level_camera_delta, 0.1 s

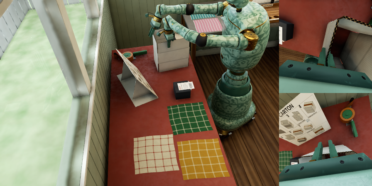R -27 1048 1725, -47 86 -23, -19 16 97, 21. L 108 1100 1631, -2 100 3, -19 -4 98, 3. Base. Camera 1353, -8 70 71, 99 11 0

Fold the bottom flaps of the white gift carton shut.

R500505500 L500500500500500501497 B500500500
